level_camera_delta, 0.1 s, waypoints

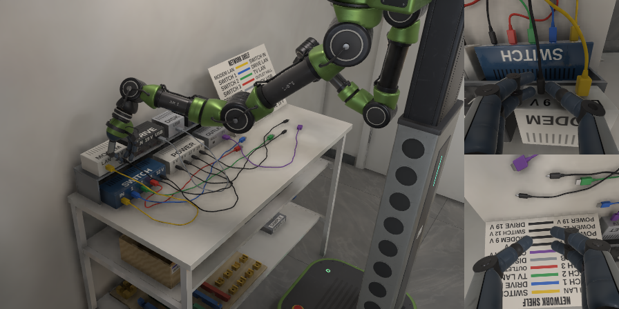R 263 794 1871, -36 90 26, -58 0 -82, 25, tips 0 -21 146, 12 20 146, -12 21 147. L -330 847 1373, 1 100 9, -69 7 -72, 13, tips 0 13 144, 12 -18 147, -12 -15 146. Base. Camera 1764, 2 51 86, 100 -3 0

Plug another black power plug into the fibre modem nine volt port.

R501500500499500499501t500500500i500501500m500500500 L529474500500500500506t500505500i500498500m500496500 B500500500
